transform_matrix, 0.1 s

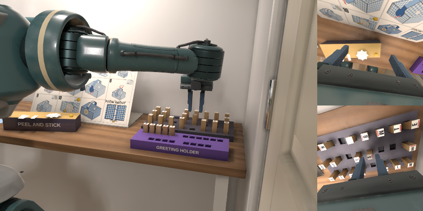R 456 -478 81, 1 0 -100, -2 -100 0, 28. L 356 -26 148, -1 0 -100, 0 -100 0, 110. Base. Camera -530 -570 353, 94 22 -26, 23 -97 3
right matrix: 1.000 -0.016 0.009 0.456 -0.016 -1.000 -0.004 -0.478 0.009 0.004 -1.000 0.081; gripper: 0.028
left matrix: 1.000 -0.001 -0.010 0.356 -0.001 -1.000 -0.003 -0.026 -0.010 0.003 -1.000 0.148; gripper: 0.110
base: 0.000 0.000 0.000

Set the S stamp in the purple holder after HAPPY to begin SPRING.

right matrix: 1.000 -0.017 0.010 0.456 -0.018 -1.000 0.003 -0.478 0.010 -0.003 -1.000 0.060
